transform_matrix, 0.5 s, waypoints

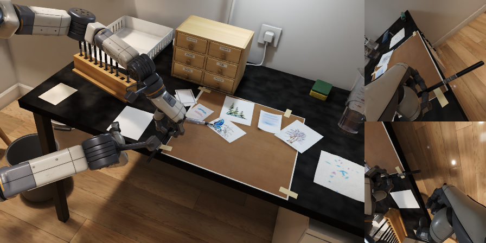R 426 188 125, -50 86 -12, 19 -2 -98, 11, tips 18 28 107, 18 65 108, 7 43 74, -10 40 66, -21 39 59. L 512 334 40, 0 0 -100, -100 -4 0, 0, tips 17 -37 106, 19 -54 107, 7 -45 63, -10 -43 56, -22 -42 51. Camera 757 -354 712, -22 73 -64, 92 37 11
right matrix: 0.842 0.192 -0.504 0.426 0.517 -0.022 0.856 0.188 0.153 -0.981 -0.118 0.125; gripper: 0.011; thumb: 0.018 0.028 0.107; index: 0.018 0.065 0.108; middle: 0.007 0.043 0.074; ring: -0.010 0.040 0.066; little: -0.021 0.039 0.059
left matrix: 0.038 -0.999 -0.002 0.512 -0.999 -0.038 -0.005 0.334 0.005 0.002 -1.000 0.040; gripper: 0.000; thumb: 0.017 -0.037 0.106; index: 0.019 -0.054 0.107; middle: 0.007 -0.045 0.063; ring: -0.010 -0.043 0.056; little: -0.022 -0.042 0.051

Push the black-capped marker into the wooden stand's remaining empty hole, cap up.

right index: 0.017 0.065 0.107
left matrix: -0.496 -0.868 0.038 0.508 -0.868 0.494 -0.035 0.329 0.012 -0.051 -0.999 0.046; thumb: 0.018 -0.042 0.103; index: 0.019 -0.050 0.105
